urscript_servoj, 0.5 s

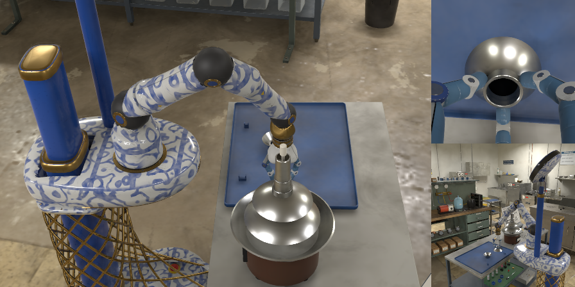R joints 26 48 39 114 -51 37 70, 479 35 827, 0 0 -100, 91 -41 0, 42, tips 0 -29 147, 26 15 147, -25 14 147. Torso joints 559. Base. Camera 480 -1330 2123, -11 76 -64, 99 9 -6
servoj([0.4618, 0.8381, 0.6755, 1.9836, -0.8839, 0.6416, 1.2267])
rq_move(179)
set_thumb([0.000, -0.029, 0.147])
set_index([0.026, 0.015, 0.147])
set_middle([-0.025, 0.014, 0.147])
set_torso([0.559])
set_base([0.000, 0.000, 0.0000])

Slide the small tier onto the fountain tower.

rq_move(209)
set_thumb([0.000, -0.019, 0.143])
set_index([0.013, 0.007, 0.141])
set_middle([-0.013, 0.006, 0.141])
set_base([0.000, 0.000, -0.0002])
